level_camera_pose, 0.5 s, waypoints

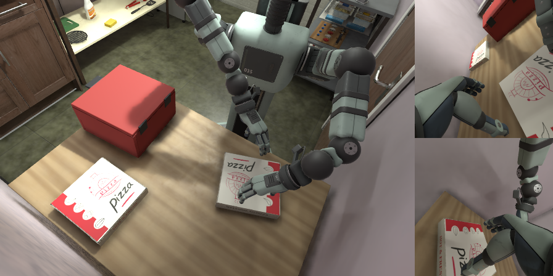R 218 655 470, 14 97 -20, 52 -24 -82, 81, tips 10 -9 103, 18 89 104, 4 90 105, -10 90 102. L 196 655 286, -2 100 -5, 100 2 4, 81, tips 15 9 103, 18 -86 105, 3 -86 105, -11 -86 102. Base. Camera 800, 7 81 59, 100 -8 0
R555664368514597480552476418081t500500500i500500500m500500500r500500500 L549664322498600495600502504081t500500500i500500500m500500500r500500500 B500500500

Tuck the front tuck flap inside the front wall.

R527655374515595474533471410081t502499500i500499500r500501500 L550664321499600495600502506081t499501500i500497499m500496500r500497500
